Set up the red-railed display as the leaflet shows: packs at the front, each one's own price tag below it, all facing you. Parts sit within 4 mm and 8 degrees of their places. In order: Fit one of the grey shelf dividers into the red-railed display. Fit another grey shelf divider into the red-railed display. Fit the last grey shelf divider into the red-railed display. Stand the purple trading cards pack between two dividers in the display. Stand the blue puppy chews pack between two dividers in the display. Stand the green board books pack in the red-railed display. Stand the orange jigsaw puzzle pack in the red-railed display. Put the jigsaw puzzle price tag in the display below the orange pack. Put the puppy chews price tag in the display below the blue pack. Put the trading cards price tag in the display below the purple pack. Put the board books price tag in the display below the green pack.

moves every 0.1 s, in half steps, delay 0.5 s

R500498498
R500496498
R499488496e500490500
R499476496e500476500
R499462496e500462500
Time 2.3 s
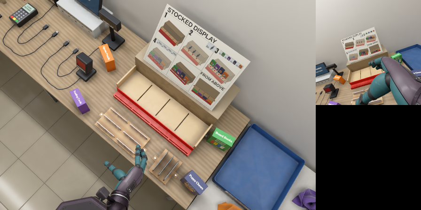C569 R481722286464555575590498545096t515488623i521606624m504606625r487607622l472604602e404677187

R500452498e500454500
R500440498e498450498
R500436498e498448498
R497440496e498448498
R497446496e500448500
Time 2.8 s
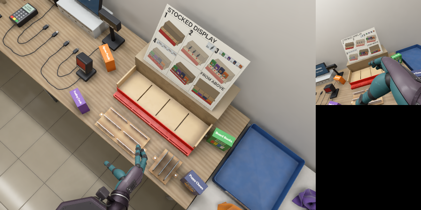C569 R482721286464555575590498545096t515488623i521606624m504606625r487607622l472604602e404675187

R497448496e500448500
R500446498e500448500
R500448498e500448500
R500446498e500448500
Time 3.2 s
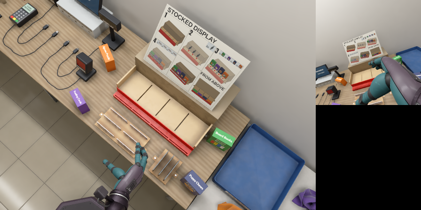C569 R482711286464555575590498544096t515488623i521606624m504606625r487607622l472604602e404667187

R499448496e500448500
R499446496e500448500
R499446496e500448500
R500448498e500448500
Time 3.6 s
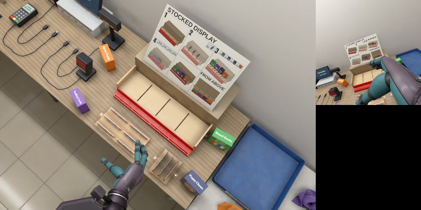C569 R481702286464555575590498544096t515488623i521606624m504606625r487607622l472604602e404658187

R500450498e500448500
R500450498e500448500
R497448496e500448500
R497448496e500448500
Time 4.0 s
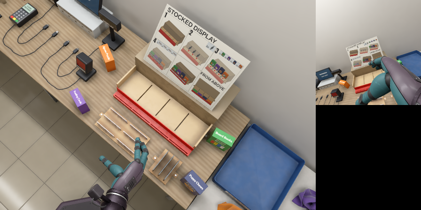C569 R482693286464555575590498544096t515488623i521606624m504606625r487607622l472604602e404649187

R497448496e500448500
R500446498e500448500
R500448498e500448500
R500456498e502448502
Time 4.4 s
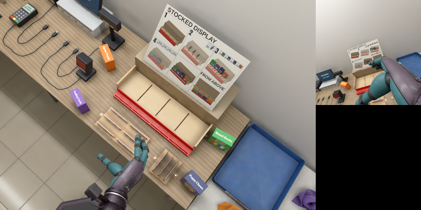C569 R482684286464555575590498544096t515488623i521606624m504606625r487607622l472604602e404640187

R499470496e502458502
R499484496e502474502
hold
hold
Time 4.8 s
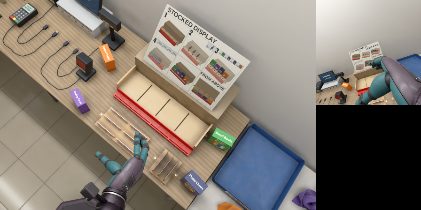C569 R481675286464555575590498544096t515488623i521606624m504606625r487607622l472604602e404631187

hold
hold
B502502505
B507505516
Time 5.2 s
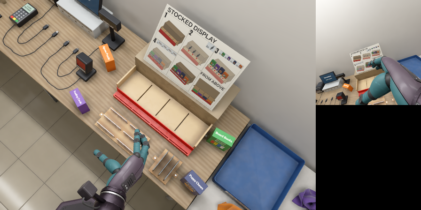C569 R481670286464555575590498545096t515488623i521606624m504606625r487607622l472604602e404624187

B512509529
B517513540
B521517550
B525520560
B527523568
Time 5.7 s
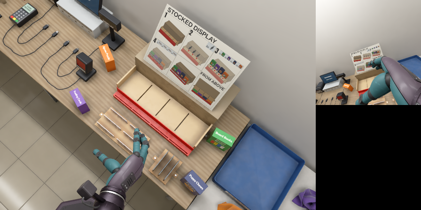C569 R481669287463555575589498545096t515488623i521606624m504606625r487607622l472604602e404624187

B529525573
B531526576
B531526578
B531526578
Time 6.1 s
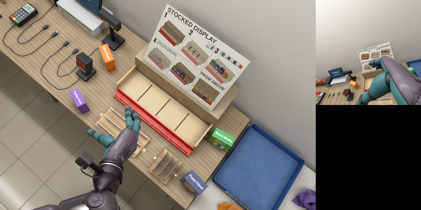C569 R473669308452555568581498558096t515488623i521606624m504606625r487607622l472604602e412624197

B530526576
B529524571
B526522565
B523519556
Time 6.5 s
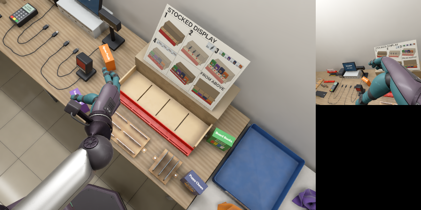C569 R457669332440555558568498573096t515488623i521606624m504606625r487607622l472604602e419624209

B519515547
B514511536
B509507524
B505504512
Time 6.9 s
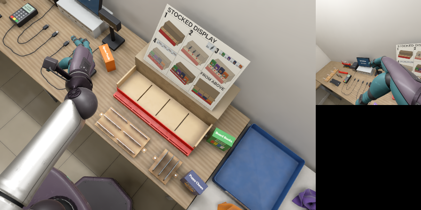C569 R435670355429555543551499586096t515488623i521606624m504606625r487607622l472604602e424624227

hold
hold
R519514503496508499500t500502501i500498501m500498500r500498500l500498501
R540532510491516497500t500512501i500488501m500488500r500488500l500491505
